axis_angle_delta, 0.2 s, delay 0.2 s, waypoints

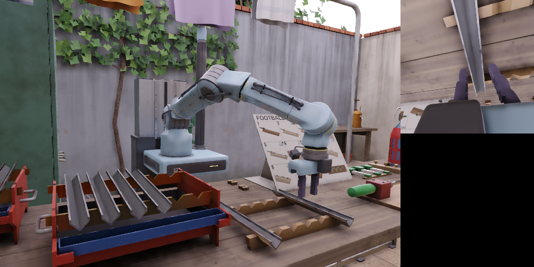R 710 138 67, 0 0 -100, 0 -100 0, 36. Camera 1198 -473 295, -88 46 -10, 46 89 2

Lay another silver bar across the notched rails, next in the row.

position: 0.0 0.0 -2.1
